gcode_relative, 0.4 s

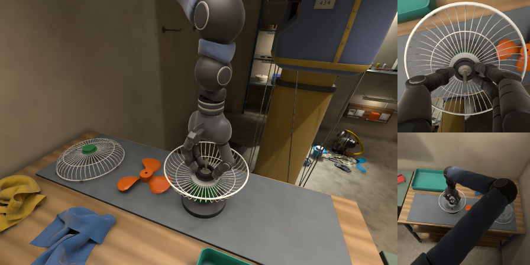R 773 -268 139, -2 1 -100, -19 -98 0, 39, tips 0 -30 176, 15 32 178, -15 31 178. Base. Camera 1147 -139 490, -79 -34 -51, -41 91 4

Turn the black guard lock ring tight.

G91 G1 X2.5 Y-0.1 Z-0.4 A-1.0 B0.0 C-42.6 S24.5
